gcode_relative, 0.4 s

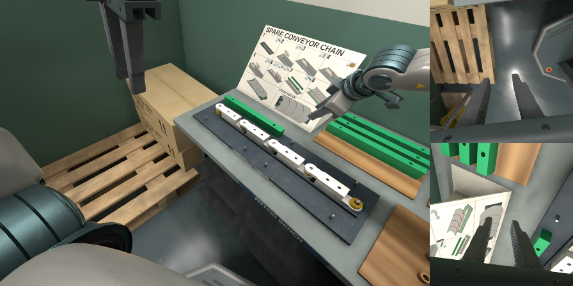R 729 -62 119, 48 25 -84, -86 32 -39, 34. L 339 308 345, -5 21 -98, -34 -92 -19, 40. Base. Head 26 48. Camera 126 35 512, 61 29 -74, 43 -90 0

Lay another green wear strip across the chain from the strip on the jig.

T1 G91 G1 X17.1 Y-100.5 Z-25.5 A5.4 B10.0 C-1.3 S34.4
T2 G91 G1 X-0.3 Y-0.3 Z0.2
